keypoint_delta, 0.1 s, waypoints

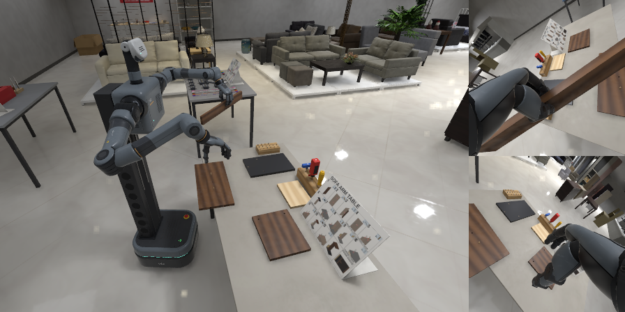R -97 624 925, 1 100 0, 84 0 54, 77, tips 17 0 124, 28 93 125, 6 94 125, -17 94 121. L -73 630 1606, -1 100 0, -80 -1 61, 11, tips 17 -32 123, 25 -60 125, 6 -59 124, -14 -59 121. Base. Camera 1799, -1 56 83, 100 1 0

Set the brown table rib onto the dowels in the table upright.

R500500500504500502497500497t500500500i500499500m500500500r500500500 L503514486508500491490500504t506454474i498529485m500514493r501507498 B500500500
